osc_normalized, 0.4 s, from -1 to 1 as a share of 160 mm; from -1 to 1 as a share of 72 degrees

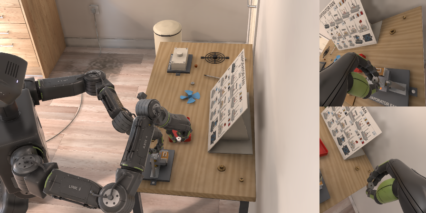R 554 -234 1148, 0 0 -100, 100 8 0, 11, tips 14 35 124, 23 61 125, 6 61 125, -10 43 56, -22 42 51. L 497 -104 984, 0 0 -100, -99 -14 0, 11, tips 14 -32 125, 24 -59 126, 6 -58 125, -10 -43 56, -22 -42 51. Base. Camera 193 -1201 2193, 23 72 -65, 93 -35 -7

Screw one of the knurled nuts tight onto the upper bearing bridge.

[0.000, 0.000, 0.000, 0.000, 0.000, 0.000, 1.00, 0.000, 0.000, 0.000, 0.000, 0.000, 0.000, 0.000, 0.000, 0.000, 0.000, 0.000, 0.000, 0.000, 0.000, 0.000, 0.000, 0.000, 0.000, 0.000, 0.000, 0.000, 1.00, 0.000, 0.000, 0.000, 0.000, 0.000, 0.000, 0.000, 0.000, 0.000, 0.000, 0.000, 0.000, 0.000, 0.000, 0.000, 0.000, 0.000, 0.000]
